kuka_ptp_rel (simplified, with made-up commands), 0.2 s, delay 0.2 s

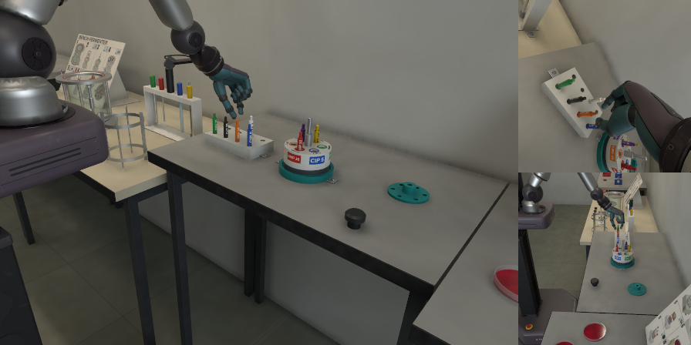R joints -10 34 -12 117 20 -12 -36, 556 -39 113, 8 -34 -94, 99 17 3, 10, tips 15 29 124, 15 65 125, 7 44 74, -10 40 66, -21 39 60. Torso joints 753. Base. Camera -222 -680 422, 73 53 -43, 59 -80 2

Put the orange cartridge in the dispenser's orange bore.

PTP_REL {A1 0.27, A2 0.62, A3 0.29, A4 -0.02, A5 -0.32, A6 -0.63, A7 0.30}
GRIP(10.3)
